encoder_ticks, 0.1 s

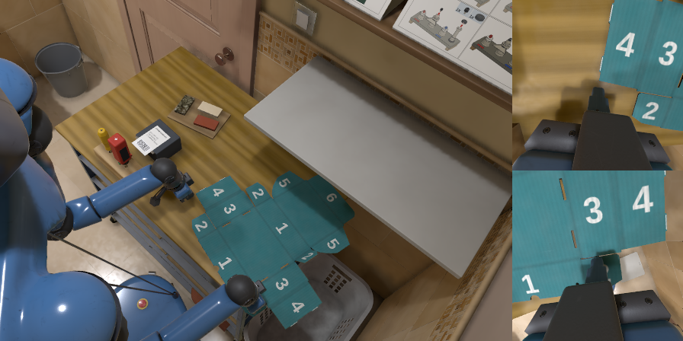R joints -7 -11 107 -1 -80 2, 429 -176 18, 28 2 -96, 8 -100 0, 0. L joints 4 -16 112 0 -80 1, 395 237 21, 28 2 -96, 8 -100 0, 0. Torso joints 775. Base. Camera 212 -401 1241, 31 43 -85, 87 -49 7
1971,1927,3262,2040,1141,2072,0,2089,1865,3322,2045,1139,2063,0,775,0,0,2048

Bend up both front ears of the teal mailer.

1972,1929,3252,2042,1148,2071,1,2003,1872,3346,2022,1107,2148,1,774,0,0,2048
